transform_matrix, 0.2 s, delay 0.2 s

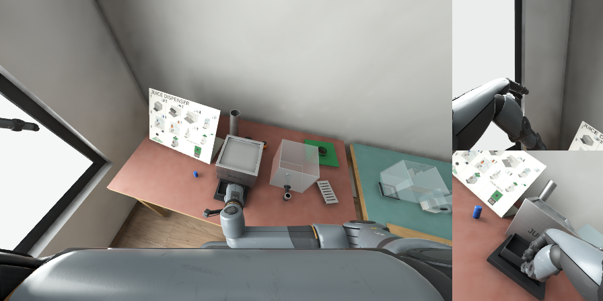R 358 -17 54, 16 5 -99, 97 -22 14, 0, tips 17 40 123, 24 54 125, 6 54 124, -14 43 57. L 374 460 534, 75 -7 -66, -42 -83 -38, 96, tips 17 13 122, 29 -106 123, 6 -107 125, -18 -107 121. Base. Head 0 55. Camera 122 1 750, 57 0 -82, 0 -100 0
right matrix: 0.207 0.965 0.158 0.358 0.975 -0.218 0.050 -0.017 0.083 0.144 -0.986 0.054; gripper: 0.000; thumb: 0.017 0.040 0.123; index: 0.024 0.054 0.125; middle: 0.006 0.054 0.124; ring: -0.014 0.043 0.057
left matrix: 0.519 -0.417 0.746 0.374 -0.561 -0.825 -0.071 0.460 0.645 -0.382 -0.662 0.534; gripper: 0.096; thumb: 0.017 0.013 0.122; index: 0.029 -0.106 0.123; middle: 0.006 -0.107 0.125; ring: -0.018 -0.107 0.121
base: 0.000 0.000 0.000
head: 0.002 0.958

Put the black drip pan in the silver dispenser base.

right matrix: 0.237 0.965 0.116 0.358 0.967 -0.245 0.065 -0.017 0.091 0.097 -0.991 0.054; thumb: 0.021 0.063 0.113; index: 0.023 0.039 0.118; middle: 0.006 0.043 0.118; ring: -0.013 0.043 0.057
left matrix: 0.519 -0.417 0.747 0.374 -0.561 -0.825 -0.071 0.460 0.645 -0.382 -0.661 0.534
